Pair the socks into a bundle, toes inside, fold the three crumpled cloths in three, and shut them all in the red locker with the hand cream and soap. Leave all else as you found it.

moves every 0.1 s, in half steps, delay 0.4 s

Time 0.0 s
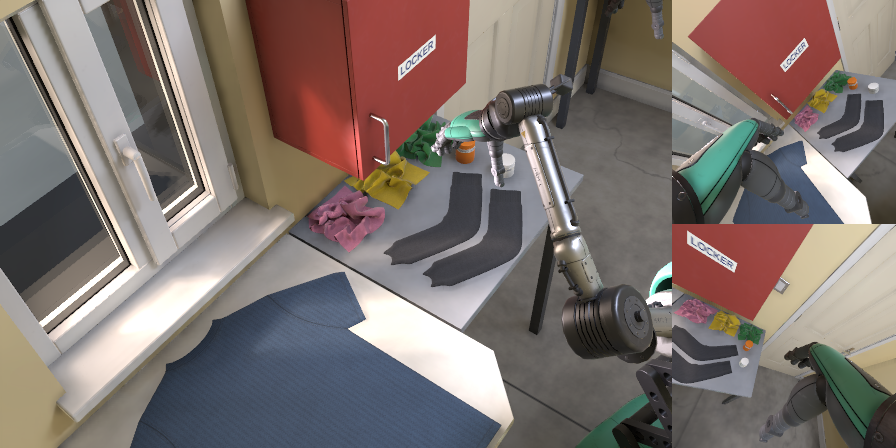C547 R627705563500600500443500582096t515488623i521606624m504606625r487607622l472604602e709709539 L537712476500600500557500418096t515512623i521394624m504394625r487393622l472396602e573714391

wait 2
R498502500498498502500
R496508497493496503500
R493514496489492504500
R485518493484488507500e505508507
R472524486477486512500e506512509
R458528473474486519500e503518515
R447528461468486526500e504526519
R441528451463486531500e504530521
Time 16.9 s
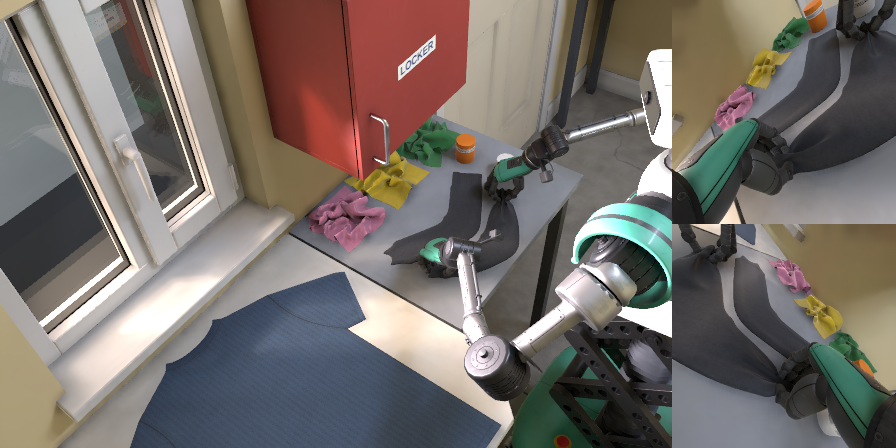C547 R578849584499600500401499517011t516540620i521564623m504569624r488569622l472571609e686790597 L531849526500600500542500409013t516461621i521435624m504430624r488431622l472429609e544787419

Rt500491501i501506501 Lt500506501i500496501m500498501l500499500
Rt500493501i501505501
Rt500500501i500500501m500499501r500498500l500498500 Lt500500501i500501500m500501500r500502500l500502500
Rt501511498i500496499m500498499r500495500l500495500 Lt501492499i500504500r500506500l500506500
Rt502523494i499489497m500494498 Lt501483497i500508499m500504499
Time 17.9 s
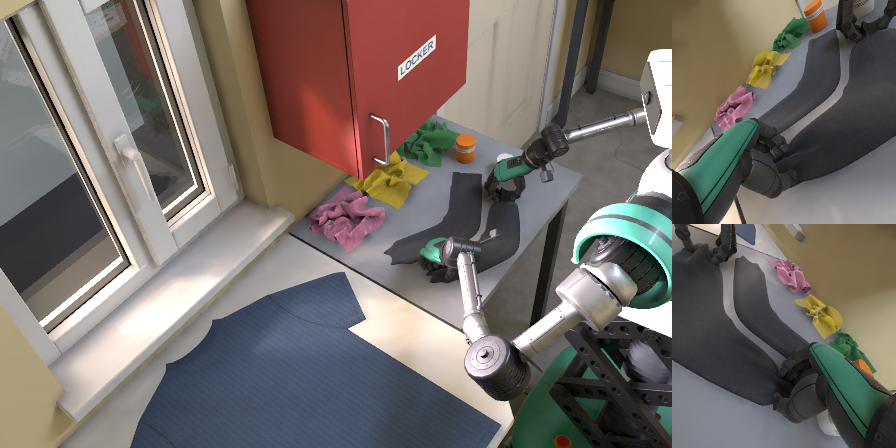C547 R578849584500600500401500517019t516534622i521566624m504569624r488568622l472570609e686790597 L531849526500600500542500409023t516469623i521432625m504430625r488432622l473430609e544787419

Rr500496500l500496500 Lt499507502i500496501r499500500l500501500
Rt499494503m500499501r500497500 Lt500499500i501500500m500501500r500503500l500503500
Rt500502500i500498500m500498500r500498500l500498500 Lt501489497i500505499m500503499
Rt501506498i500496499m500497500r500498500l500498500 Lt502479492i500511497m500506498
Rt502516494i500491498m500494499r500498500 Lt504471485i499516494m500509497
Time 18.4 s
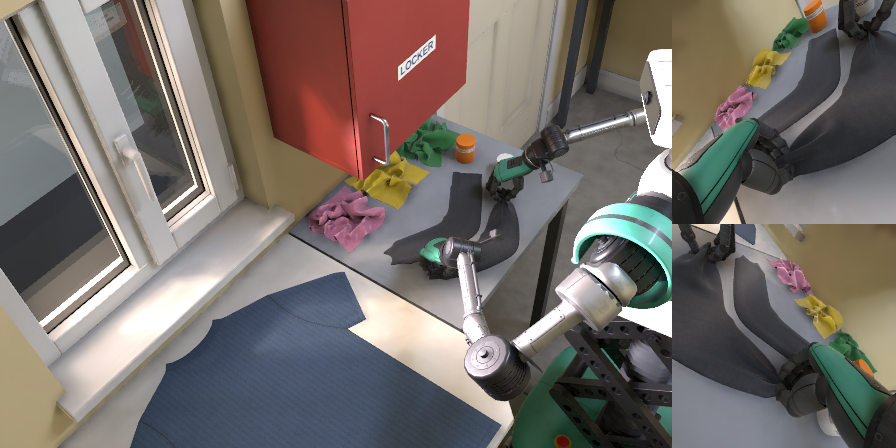C547 R578849584500600500401500517006t516541621i521561624m504564624r488563622l472565609e686790597 L531849526500600500542500409015t516465623i521437624m504434625r488435622l472433609e544787419

Rt502517493i500490497m500494499r500498500l500498500 Lt504474485i499515494m500509497r500501500l500501500
Rt503525486i499484494m500492497r500498500 Lt504475486i499517494m500507498l500502500
Rt503525486i499483493m500492497r500497500l500497500 Lt504475486i499518493m500506498r500502500
Rt504528483i499481492m500491496 Lt504475485i499520492m500507498r500502500l500502500
Rt505528483i499480491 Lt504474484i499521491m500508497r500503500l500503500
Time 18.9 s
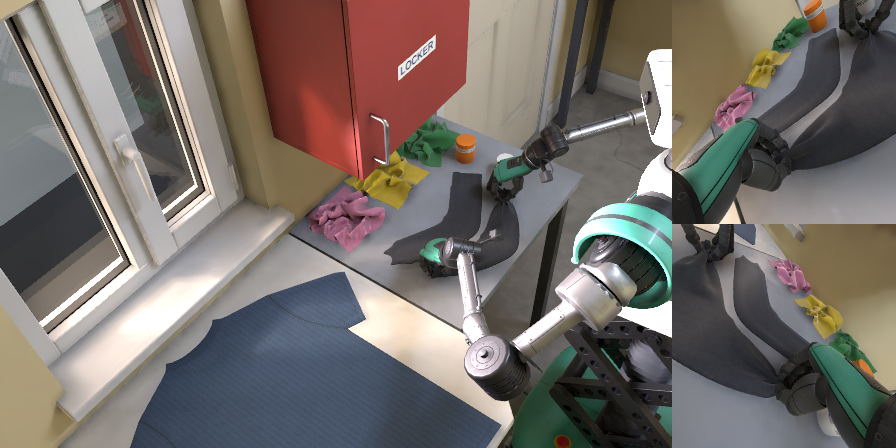C547 R578849584500600500401500517001t516543621i521559624m504560624r488559622l472561609e686790597 L531849526500600500542500409000t516454619i521440623m504440623r488438622l472436609e544787419

Rt505528483i498479491m501491496r500498500l500498500 Lr500503500
Ri498478491 Li499522491m501508497
Rt506528483m501491497 Lt504474484l500501500
Ri501477490m501490496r500498500l501499500 Lm501508497
Rt505529482l501498500 Lt506473484i503523491r500501500l500501500
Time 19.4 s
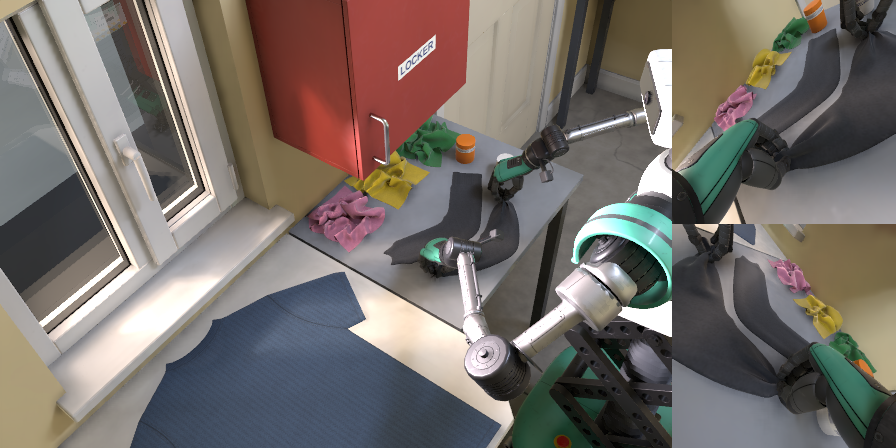C547 R578848584500600500401500517000t515547620i521559624m504557623r488556622l472558609e686790597 L531849526500600500542500409000t516452619i521439624m504442623r488441622l472440609e544787419

Ri498477490
Lt506473483i504524491m501509497
Lr500501500l500501500
Ri498476489m500489495r500499500 Lt505473483i503525490
Lm500509496r500501500l500501500
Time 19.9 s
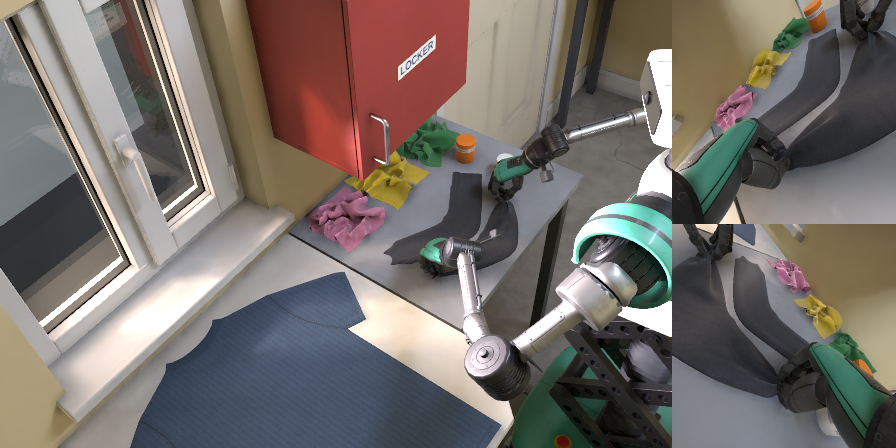C547 R578848584499600500401499517000t515547620i521559625m505557624r488553622l473556609e686790597 L531849526500600500542500409000t515451619i516438625m504442623r488443622l472442609e544787419

Rt505530481 Lt504472482r500501500
Rl500499500 Li500525489m500509495l500501500
Lt504472482i500526489
Rr500499500 Lm501509496
hold
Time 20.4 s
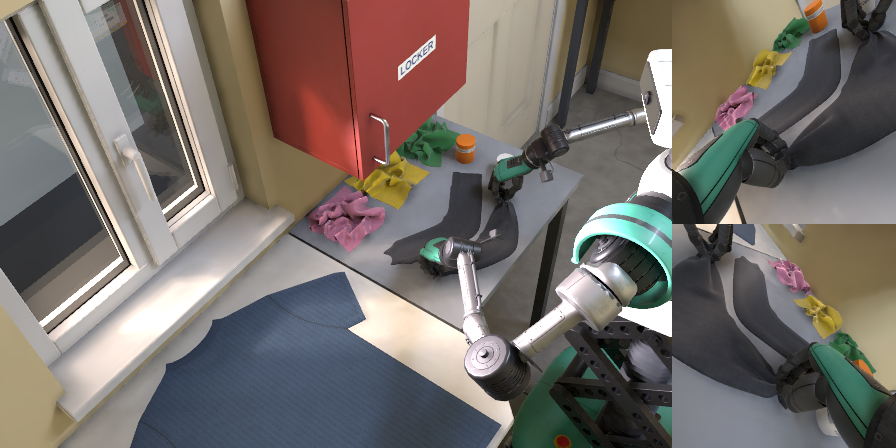C547 R578848584499600500401499517000t516547620i524558625m504556624r488552622l473555609e686790597 L531849526500600500542500409000t517451620i520438625m504443624r488445622l472443609e544787419

hold
Lr500501500
Lt504472482
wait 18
R500496498 L500494500e496490501
R500486498 L500484500
R500474500 L498472500
R500466500 L500468500
R500462500 L500464500
R500464500 L500462500
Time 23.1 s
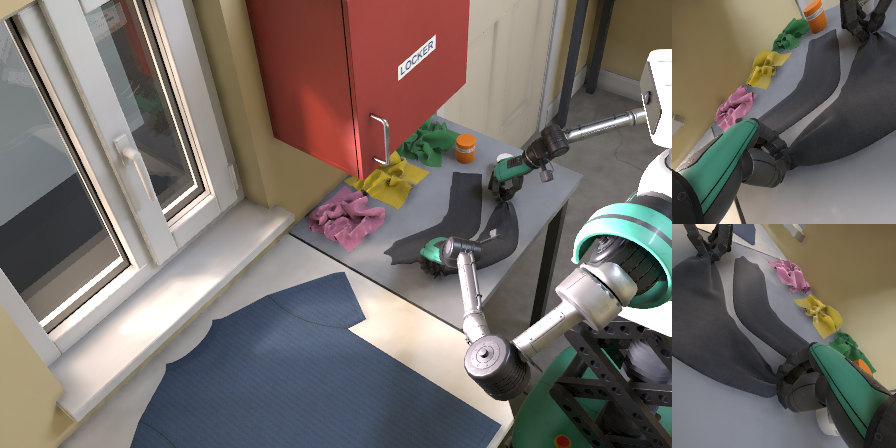C547 R578848584500600500401500517000t516548620i524558625m504556624r488551622l473554609e686790597 L531848526500600500542500409000t517451620i519438626m504444624r488446622l472444609e544786419

R498464502 L498464502
R495464503 L495464505
R493462507 L493462507
R490460508 L490460508
R488460510 L488460510
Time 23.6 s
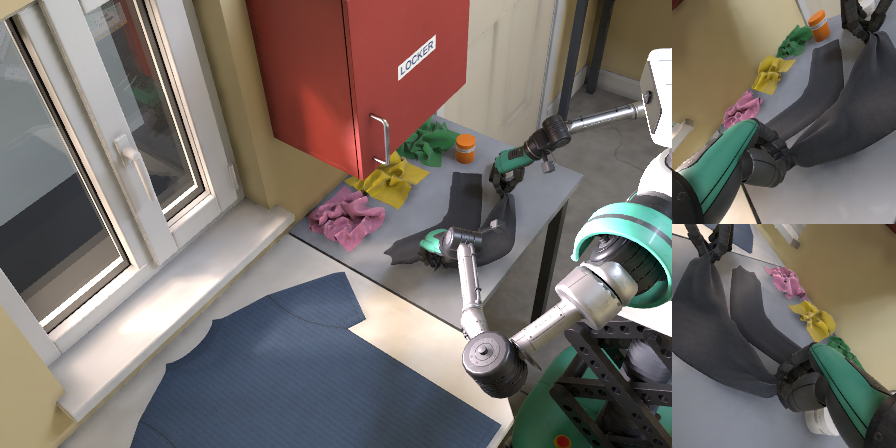C547 R578840584500600500401500517000t517548620i524558625m504556624r488551622l473554609e686787598 L530840526500600500542500409000t517451620i519438626m504444624r488446622l472444609e543783418

R485460511 L485462511
R485464511 L486464509
R488468510 L488468510
R490474508 L490476508
R493482507 L493482507
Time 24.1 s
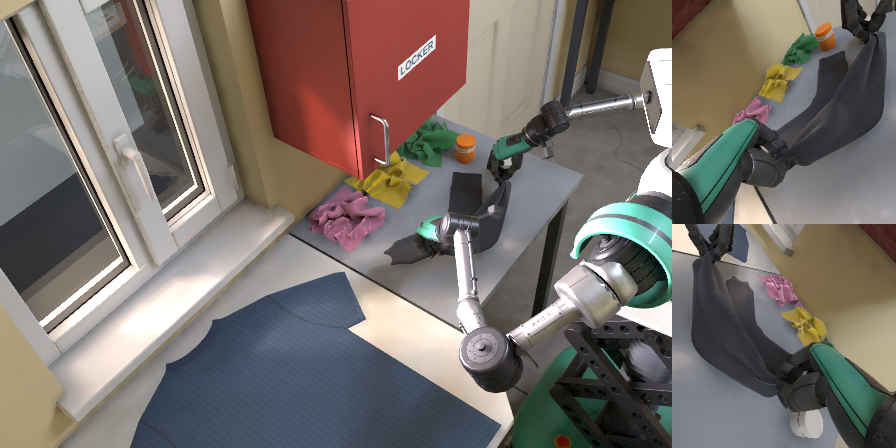C547 R576829586500600500401500517000t517548620i524558625m504556624r488551622l473554609e684784600 L528829528500600500542500409000t517451620i519438626m504444624r488446622l472444609e541781420

R495490503 L495490503
hold
hold
hold
hold
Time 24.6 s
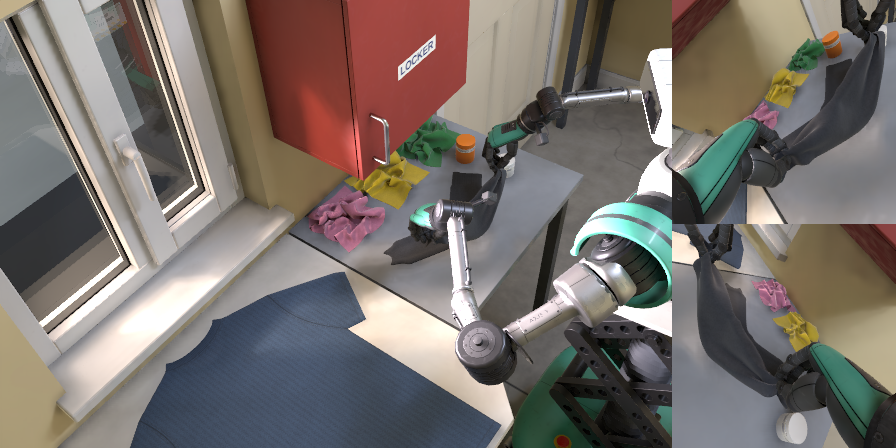C547 R573822589500600500401500517000t517548620i524558625m504556624r488551622l473554609e680783601 L525822530500600500542500409000t517451620i519438626m504444624r488446622l472444609e539780423

hold
R493502507 L493500507
R483502513 L483502513
R476504518 L476506520
R473506521 L473508523
